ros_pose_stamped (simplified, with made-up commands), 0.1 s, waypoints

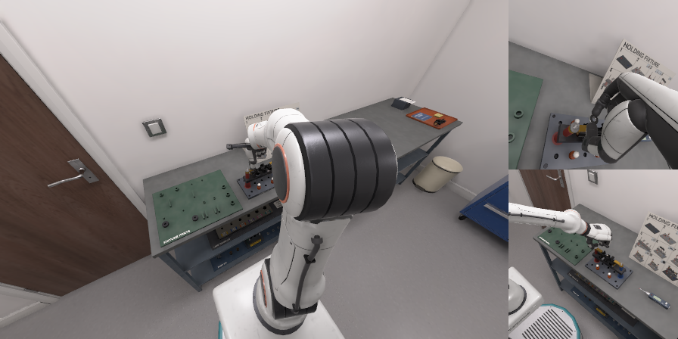R 571 -168 167, 2 1 -100, 92 -39 1, 6, tips 24 47 154, 25 86 157, 9 64 89, -14 60 80, -31 60 72. Base. Head -28 45. Camera 13 117 745, 63 -34 -70, -47 -88 0
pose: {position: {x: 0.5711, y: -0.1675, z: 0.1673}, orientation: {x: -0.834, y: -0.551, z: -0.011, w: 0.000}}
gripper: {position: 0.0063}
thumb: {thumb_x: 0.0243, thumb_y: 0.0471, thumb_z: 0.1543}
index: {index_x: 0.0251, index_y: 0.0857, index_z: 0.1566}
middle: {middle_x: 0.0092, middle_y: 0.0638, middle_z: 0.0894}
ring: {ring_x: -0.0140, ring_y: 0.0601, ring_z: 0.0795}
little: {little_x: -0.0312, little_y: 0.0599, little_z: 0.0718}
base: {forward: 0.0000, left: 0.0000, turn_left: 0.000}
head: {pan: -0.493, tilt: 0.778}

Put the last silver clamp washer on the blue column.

pose: {position: {x: 0.5700, y: -0.2042, z: 0.1685}, orientation: {x: -0.820, y: -0.573, z: -0.012, w: -0.003}}
gripper: {position: 0.0000}
thumb: {thumb_x: 0.0252, thumb_y: 0.0507, thumb_z: 0.1526}
index: {index_x: 0.0255, index_y: 0.0811, index_z: 0.1548}
middle: {middle_x: 0.0093, middle_y: 0.0639, middle_z: 0.0893}
ring: {ring_x: -0.0142, ring_y: 0.0604, ring_z: 0.0794}
little: {little_x: -0.0306, little_y: 0.0599, little_z: 0.0717}
base: {forward: -0.0003, left: -0.0001, turn_left: 0.000}
head: {pan: -0.492, tilt: 0.778}
